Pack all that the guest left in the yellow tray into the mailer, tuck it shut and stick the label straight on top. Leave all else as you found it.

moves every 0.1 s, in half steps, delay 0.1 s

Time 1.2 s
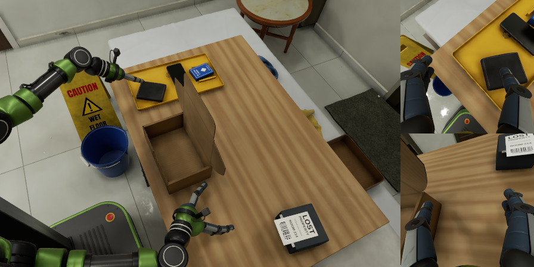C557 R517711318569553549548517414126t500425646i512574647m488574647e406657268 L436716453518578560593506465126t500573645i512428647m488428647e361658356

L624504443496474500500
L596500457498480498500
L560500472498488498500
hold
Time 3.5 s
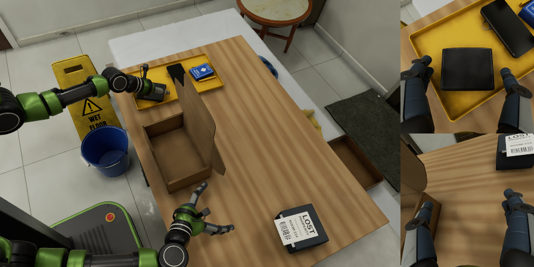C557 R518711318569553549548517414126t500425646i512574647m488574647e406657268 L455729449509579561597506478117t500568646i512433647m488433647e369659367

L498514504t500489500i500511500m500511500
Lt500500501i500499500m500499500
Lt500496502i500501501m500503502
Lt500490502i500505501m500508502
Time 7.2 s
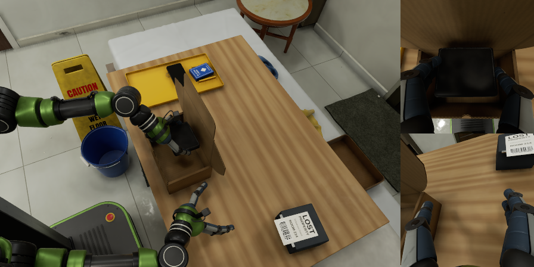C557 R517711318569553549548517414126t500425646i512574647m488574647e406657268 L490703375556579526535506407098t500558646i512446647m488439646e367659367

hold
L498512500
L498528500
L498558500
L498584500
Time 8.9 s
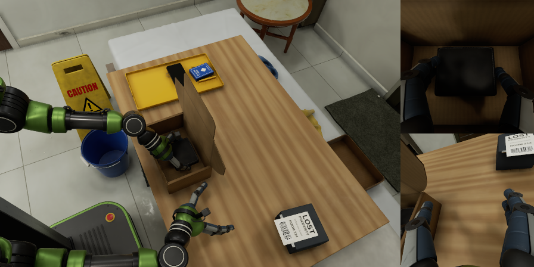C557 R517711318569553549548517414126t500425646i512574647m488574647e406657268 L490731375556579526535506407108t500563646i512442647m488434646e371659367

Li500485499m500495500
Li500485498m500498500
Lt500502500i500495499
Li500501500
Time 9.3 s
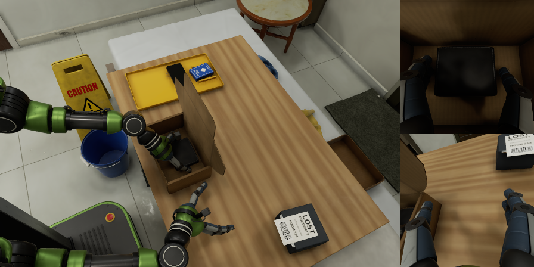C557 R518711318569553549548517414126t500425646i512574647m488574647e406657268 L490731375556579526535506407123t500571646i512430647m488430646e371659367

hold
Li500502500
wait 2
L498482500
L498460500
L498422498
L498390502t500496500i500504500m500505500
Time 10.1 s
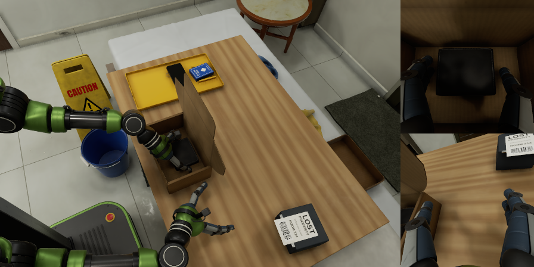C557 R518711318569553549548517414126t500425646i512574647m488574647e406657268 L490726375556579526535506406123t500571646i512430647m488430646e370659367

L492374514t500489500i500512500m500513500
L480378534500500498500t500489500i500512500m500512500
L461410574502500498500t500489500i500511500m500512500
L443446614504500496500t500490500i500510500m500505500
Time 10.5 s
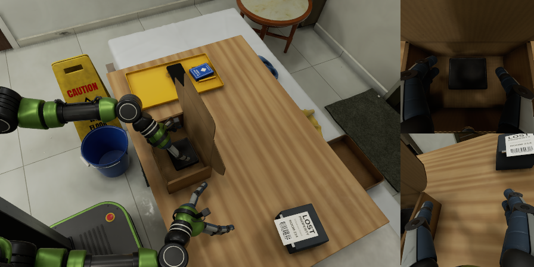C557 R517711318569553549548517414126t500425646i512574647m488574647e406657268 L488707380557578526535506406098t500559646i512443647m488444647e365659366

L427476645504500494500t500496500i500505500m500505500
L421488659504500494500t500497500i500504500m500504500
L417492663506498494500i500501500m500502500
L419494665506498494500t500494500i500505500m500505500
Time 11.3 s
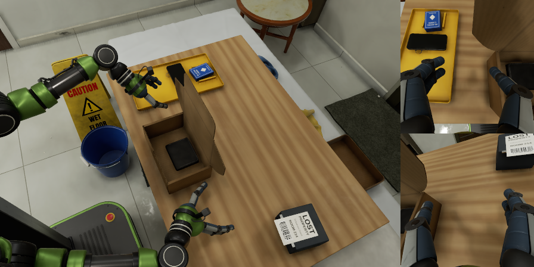C557 R517711318569553549548517414126t500425646i512574647m488574647e406657268 L467703427561573529535508407080t500550646i512452647m488452646e368659367

L541522644506498496500
L575528635506498496500
L603532629506500494500
L617534623504500494500
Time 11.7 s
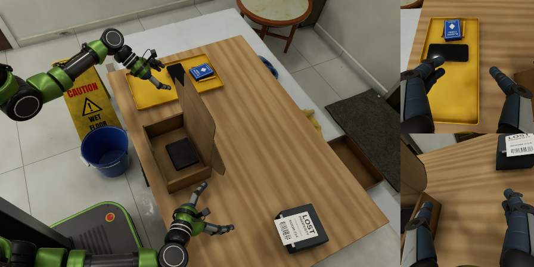C557 R517711318569553549548517414126t500425646i512574647m488574647e406657268 L474707451564571531535509407083t500551646i512450647m488450646e382656385

L615532611504500494500
L607528599504498496500
L591524581504498496500
L571518563
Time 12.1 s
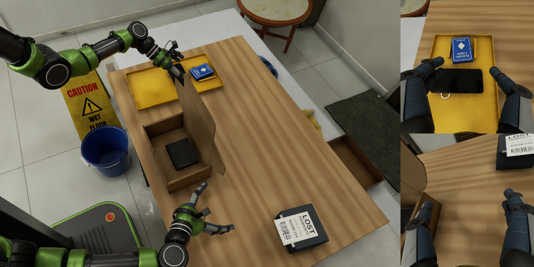C557 R517711318569554549548517414126t500425646i512574647m488574647e406657268 L495714471566568533536510407084t500551646i512450647m488450646e400644406

L546512544
L524504522502500500500
L510500508
hold
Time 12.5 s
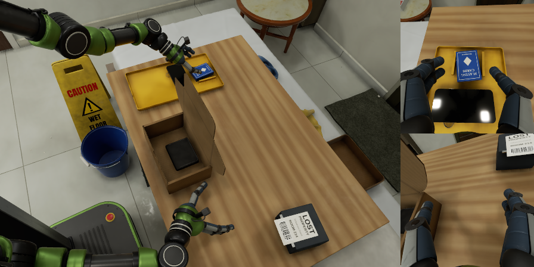C557 R517711318569553549548517414126t500425646i512574647m488574647e406657268 L501715477566567533536510407084t500551646i512450647m488450646e409633416

hold
hold
L498498496
R500500496 L498498494
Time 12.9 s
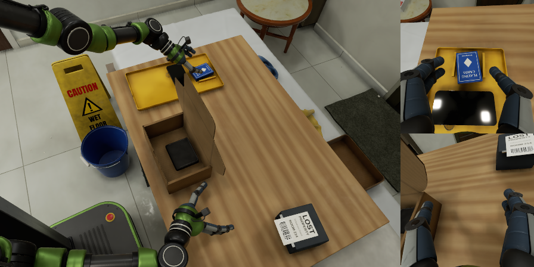C557 R517711318569553549548517414126t500425646i512574647m488574647e406657268 L501715477566567534536511407084t500551646i512450647m488450646e410633417

R498500494 L498498492 B501502500
R498500490 L498498488 B502504500
R498498486 L498496486 B503505500
R498498482 L496498482 B504506500
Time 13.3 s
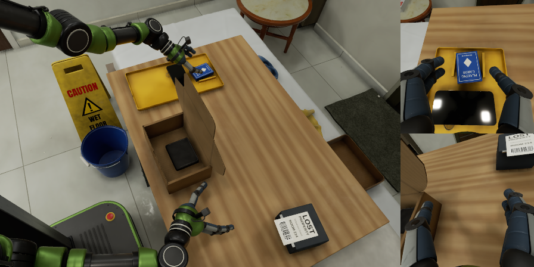C557 R517711318569553549548517414126t500425646i512574647m488574647e405657270 L501715477566567534536511407084t500551646i512450647m488450646e409634417

R498498478 L496498478 B505508500
R498500474 L498498474 B505510500
R498500472 L498498470 B506511499
R498498468 L496498468 B506511499
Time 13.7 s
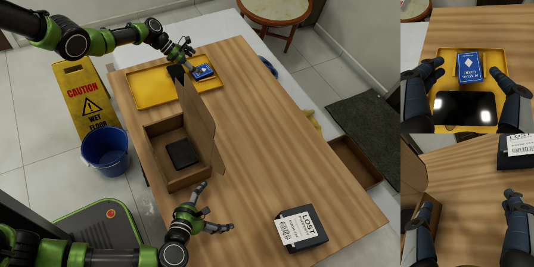C557 R517711319569553549548517414126t500425646i512574647m488574647e405657276 L502715478566567533536511407084t500551646i512450647m488450646e406639417

R498498464 L496498464 B507512500
R500498460 L498498460 B507513500
R500500458 L498496458 B508513500
R498500460 L498498458 B508514500
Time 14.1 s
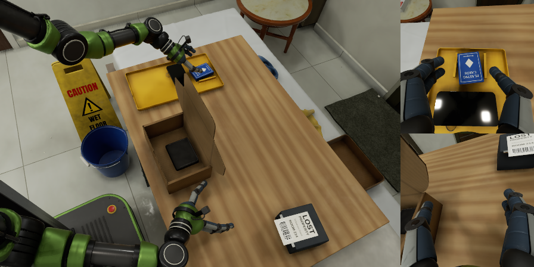C557 R517711319569553549548517414126t500425646i512574647m488574647e406657283 L501715478566567534536511407084t500551646i512450647m488450646e403644417

R498500458 L496498458 B508514500
R498498458 L498498458 B508514499
R498498456 L496500456 B508514499
R498500456 L498498456 B508514500
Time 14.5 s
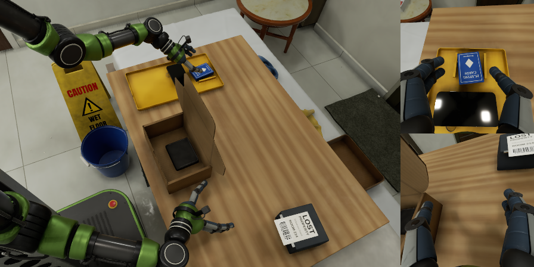C557 R517711320569553549548517414126t500425646i512574647m488574647e407657292 L502715478566567533536511407084t500551646i512450647m488450646e400647418

R498500458 L498498458 B508514500
R498500460 L498498458 B508513500
R498500462 L498498462 B507513499
R498498464 L496498464 B506512500
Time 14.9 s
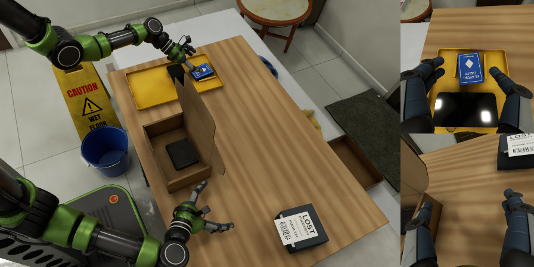C557 R517711320569553549548517414126t500425646i512574647m488574647e408658299 L502715478566567533536511407084t500551646i512450647m488450646e398650420

R498498466 L496496466 B506511500
R498498468 L496498468 B505509500
R498500472 L498498472 B505508499
R500500476 L498498476 B504507500
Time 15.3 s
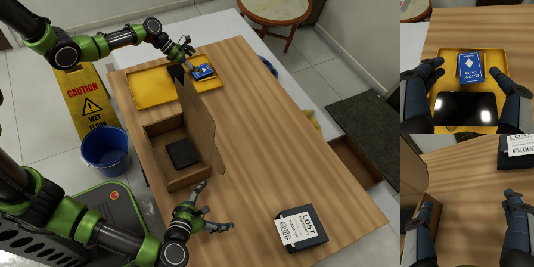C557 R517711319569553549548517414126t500425646i512574647m488574647e410658304 L502715478566567533536511407084t500551646i512450647m488450646e396652421

R498500480 L498498480 B503506500
R498498486 L498498486 B502504500
R498498490 L498498488
B501501500
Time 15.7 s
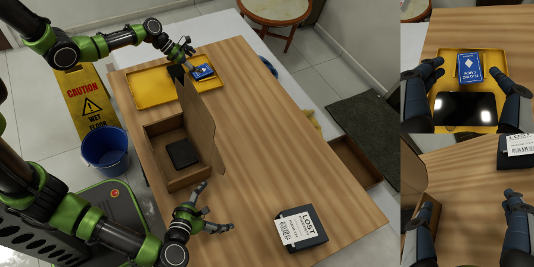C557 R517711319569553549548517414126t500425646i512574647m488574647e411658307 L501715478566567533536511407084t500551646i512450647m488450646e394653421

R498500494
hold
hold
hold
L504508500500498500500i500499500m500499500
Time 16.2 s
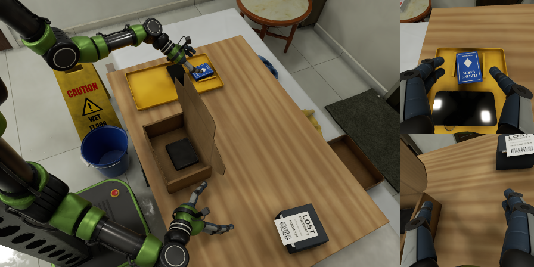C557 R517711319569553549548517414126t500425646i512574647m488574647e411658307 L502715477566567533536511407084t500551646i512450647m488450646e394653421

L510520502500496500500
L522540504500492500500
L532556508500490500500
L532558510500490500500
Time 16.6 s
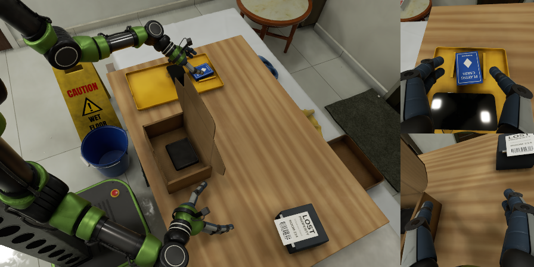C557 R517711319569553549548517414126t500425646i512574647m488574647e411658307 L505721478565567535539511408084t500551646i512450647m488450647e398651424

L528552510
L518536508500496500500
L510522506t500497500i500504500m500504500
L504512502t500489500i500512500m500512500
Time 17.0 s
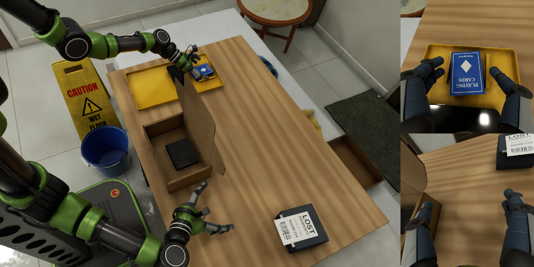C557 R517711319569553549548517414126t500425646i512574647m488574647e411658307 L509728480564567537542511410084t500551646i512450647m488450647e406647428

Lm500512500
Lt500489500i500512500m500512500
L498500500t500500499i500499500m500501500
Lt500496499i500501500m500502500
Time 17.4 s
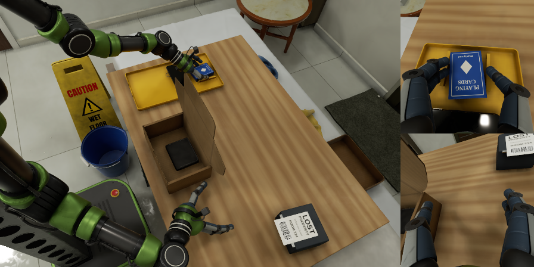C557 R517711319569553549548517414126t500425646i512574647m488574647e411658307 L509729480564567538542511410064t500542646i512462647m488461647e407646429

Lt500491498i500504499m500505499
Lt500488499i500508499m500508499
Lt500489499
Lt500486498i500509499m500514498
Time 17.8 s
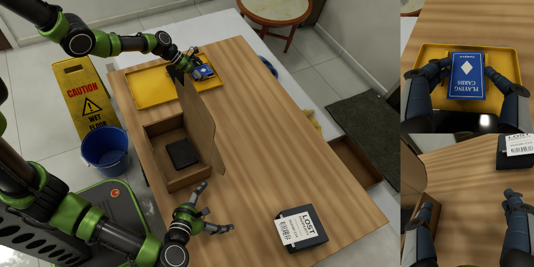C557 R517711319569553549548517414126t500425646i512574647m488574647e411658307 L509729480564567537542511410058t500539645i512467646m488460646e407646429

Lm500516498
Lt500487498i500506499
Lm500518498
hold
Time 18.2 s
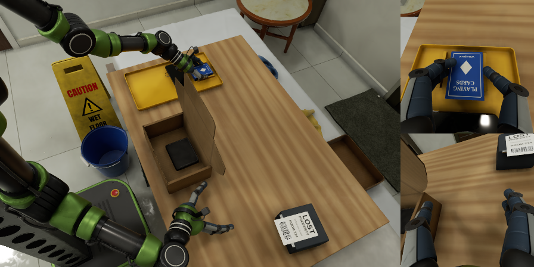C557 R517711319569553549548517414126t500425646i512574647m488574647e411658307 L509729480564567537541511410053t500537645i512474645m488460647e407646429

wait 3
L498496498
hold
hold
L498496498
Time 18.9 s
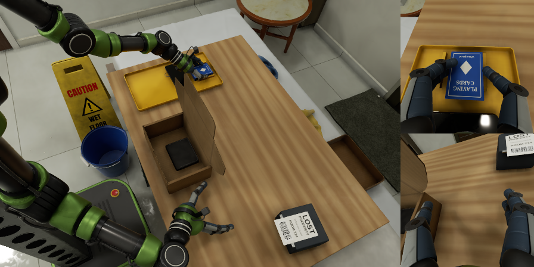C557 R517711319569553549548517414126t500425646i512574647m488574647e411658307 L509729480564567537541511410053t500537645i512475645m488460647e407646429

hold
L498496498
hold
L498492498
L498484498
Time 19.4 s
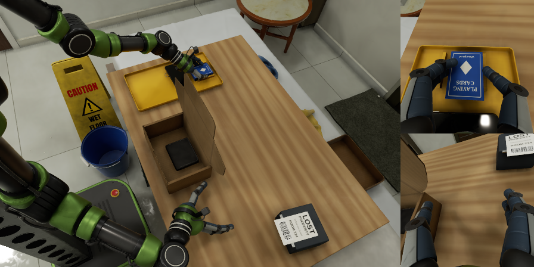C557 R517711319569553549548517414126t500425646i512574647m488574647e411658307 L509729480564567537541511410053t500537645i512475645m488460647e407646429

L498468498
L498448498
L494424494
L488402488
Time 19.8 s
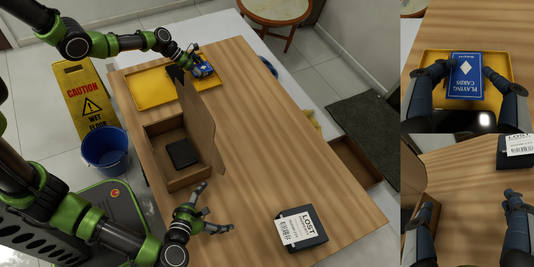C557 R517711319569553549548517414126t500425646i512574647m488574647e411658307 L509722480564567537542511410052t500537645i512475645m488460647e403649426

L468402466
L437420437500502500500
L411444411
L397458395500504498500
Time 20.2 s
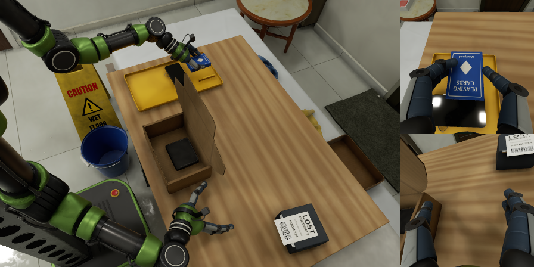C557 R517711319569553549548517414126t500425646i512574647m488574647e411658307 L501709472564567537541511409052t500537645i512475645m488460647e390655415

L391464389
L389466385
L389468385500504500500
L389468385
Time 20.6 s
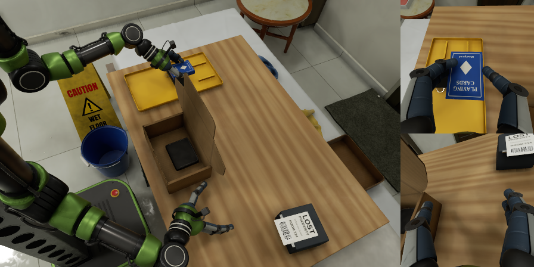C557 R517711319569553549548517414126t500425646i512574647m488574647e411658307 L481703451565567536539510409052t500537645i512475645m488460647e369659400

L393470385500504500500
L401472385
L419478383500504498500
L441482378500504498500
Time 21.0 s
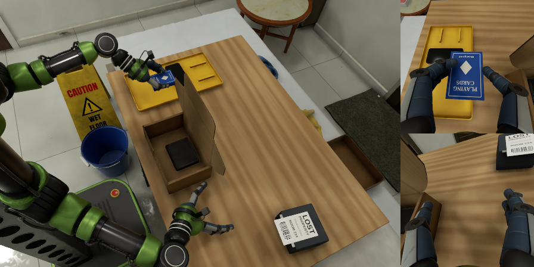C557 R517711319569553549548517414126t500425646i512574647m488574647e411658307 L467699434565567535538511408052t500537645i512475645m488460647e349656388

L471490374
L501498372500504500500
L529506368
L551512364500504500500
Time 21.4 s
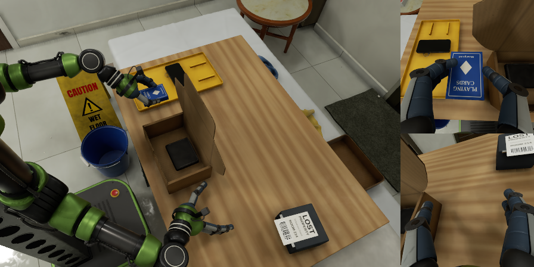C557 R517711319569553549548517414126t500425646i512574647m488574647e411658307 L465698414566567534537511408052t500537645i512475645m488460647e338653394

L565514359500506498500
L573514357
L573516357498506498500
L571516361
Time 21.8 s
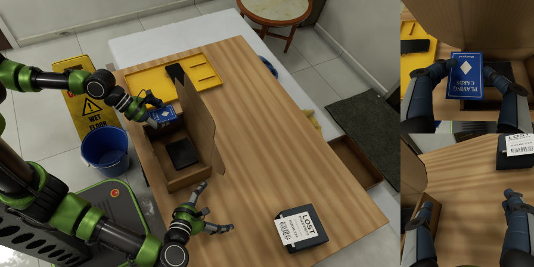C557 R517711319569553549548517414126t500425646i512574647m488574647e411658307 L477701391567566533535511407052t500537645i512475645m488460647e348656404

L559512380498504500500
L545508410
L528504442
L512502470
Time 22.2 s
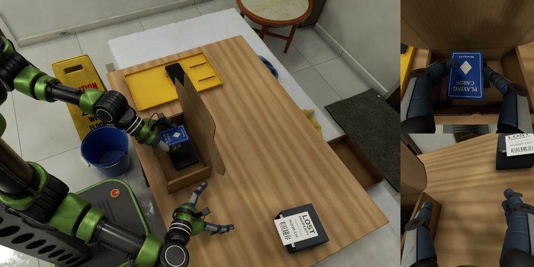C557 R517711318569553549548517414126t500425646i512574647m488574647e411658307 L485703375567567532534511406052t500537645i512475645m488460647e361658403

hold
hold
hold
hold
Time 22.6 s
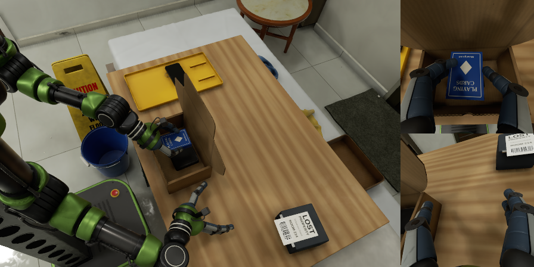C557 R517711319569553549548517414126t500425646i512574647m488574647e411658307 L486703373567567531533511406052t500537645i512475645m488460647e362658403

hold
L498500502
hold
R498498500
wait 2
L498508502
L498522502
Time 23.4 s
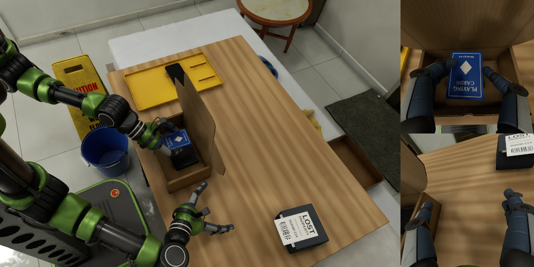C557 R517711319569553549548517414126t500425646i512574647m488574647e411658307 L486704373567567531533511406052t500537645i512475645m488460647e362658403

L498544502
L498566500
L498576500
L498578500
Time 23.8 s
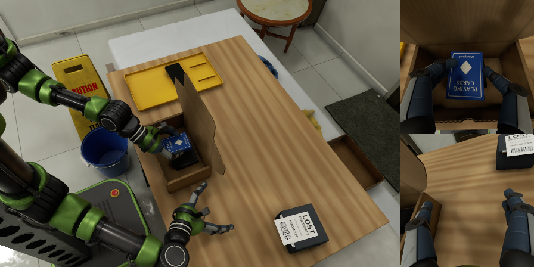C557 R517711319569553549548517414126t500425646i512574647m488574647e411658307 L486715373567567531533511406052t500537645i512475645m488460647e363658403

L498566502
L498552502
L498536500
L498524500t500491499m500514498
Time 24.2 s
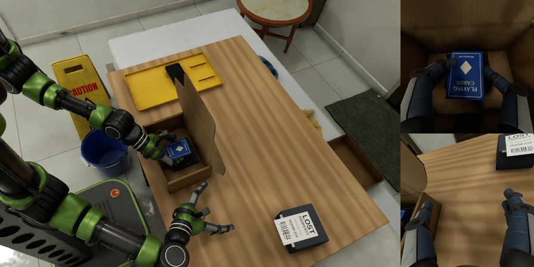C557 R517711319569553549548517414126t500425646i512574647m488574647e411658307 L486723374567567532533511406052t500537645i512475645m488460647e365658402

Lt500497500m500505500
Lt500501500i500499500m500499500
Lt500502500i500498500m500498500
Lt500503500i500496500m500497500
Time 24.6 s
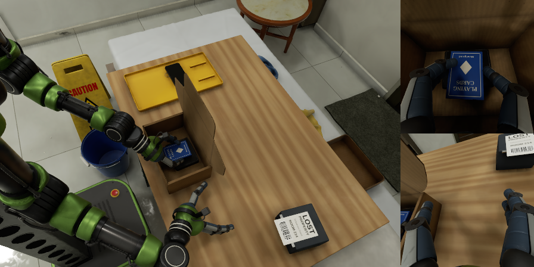C557 R517711319569553549548517414126t500425646i512574647m488574647e411658307 L486724374567567531533511406055t500538645i512474645m488458647e366659402

Lt500504500i500495500m500496500
Lt500511500i500480501m500489500
Lm500493499
Li500485501m500497499
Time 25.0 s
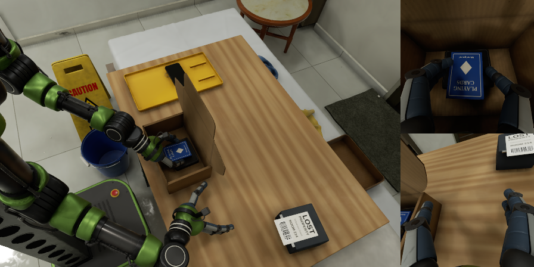C557 R517711319569553549548517414126t500425646i512574647m488574647e411658307 L486724374567567531533511406076t500547645i512459646m488450647e366659402

Lm500502500
hold
hold
L498484500t500500501i500499500
L498464500
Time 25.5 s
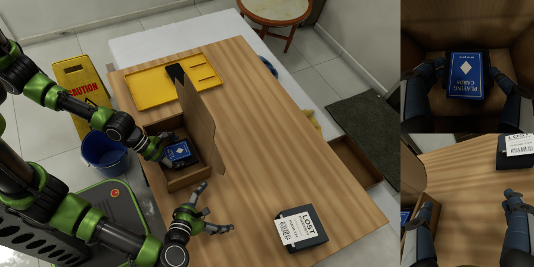C557 R517711319569553549548517414126t500425646i512574647m488574647e411658307 L486724374567567531533511406081t500550645i512452646m488451647e366659402

L496430500
L494404506498498500500t500504500i500495500m500496500
L482400530492488500500t500505500m500495500
L466412560482476500500
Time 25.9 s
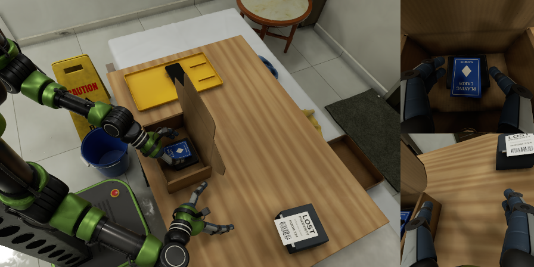C557 R517711318569553549548517414126t500425646i512574647m488574647e411658307 L486711375567567531535509407087t500553646i512449647m488449647e362658403

L445442598472460500500i500498500
L431466627464448500500
L421484643460440500500
L419490651458438500500
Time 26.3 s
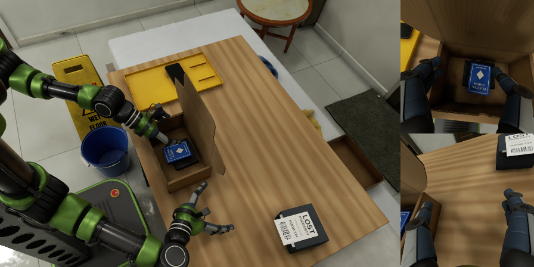C557 R517711319569553549548517414126t500425646i512574647m488574647e411658307 L476704393558574534557493418090t500555646i512447647m488447647e349656404

L423494653458436500500
L431496653458436500500
L449502652458436500500
L471510652458436500500
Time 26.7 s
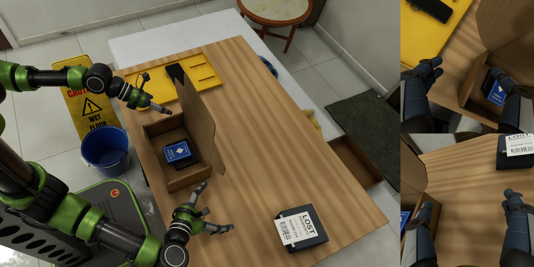C557 R517711319569553549548517414126t500425646i512574647m488574647e411658307 L465703415547582533579478442090t500555646i512447647m488447647e340654396

L501520652458436500500
L529528654458436500500
L551536654458436500500
L569538655458436500500
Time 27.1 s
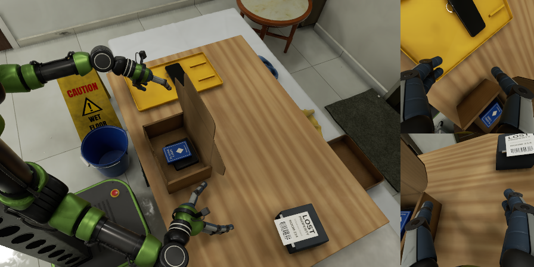C557 R517711318569553549548517414126t500425646i512574647m488574647e411658307 L466707439536590527593469480090t500555646i512447647m488447647e354657392

L575540649460438502500
L575538639462442502500
L559530612470454500500
L543520580478466500500
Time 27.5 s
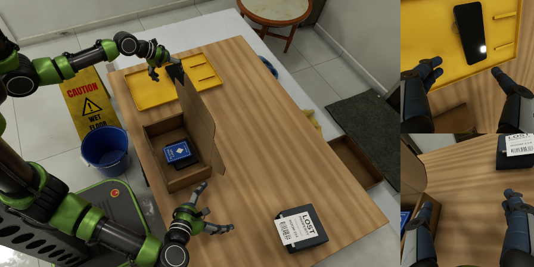C557 R518711319569554549548517414126t500425646i512574647m488574647e411658307 L478714464527595515593470522090t500555646i512447647m488447647e375658404

L522510546488480500500
L510502522
hold
hold
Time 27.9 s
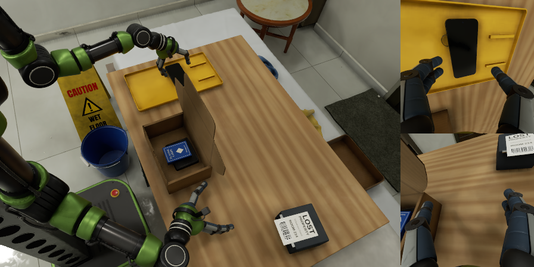C557 R517711319569553549548517414126t500425646i512574647m488574647e411658307 L481716470526596511591472532090t500555646i512447647m488447647e381658408

hold
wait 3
L500498498
hold
hold
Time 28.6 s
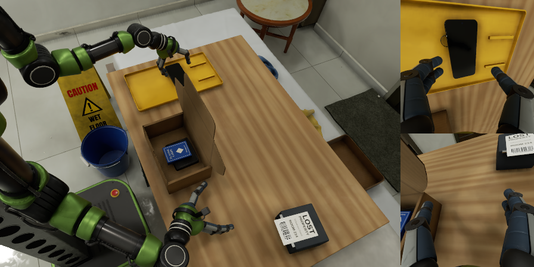C557 R517711319569553549548517414126t500425646i512574647m488574647e411658307 L482716470526596512591472532090t500555646i512447647m488447647e381658408

hold
L500510500494498506500
L502524502488496514500
L508546508480494526500
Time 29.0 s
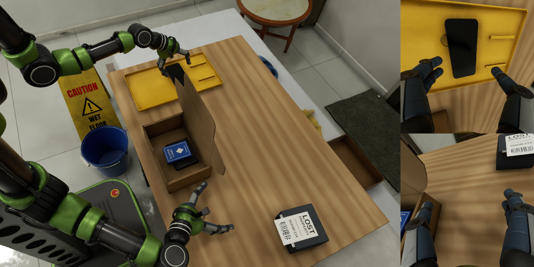C557 R517711319569553549548517414126t500425646i512574647m488574647e411658307 L482717470523597510591475533090t500555646i512447647m488447647e383657409

L512564510474490536500
L512568510474488534500
L510562508480486526500
L504546504488488514500
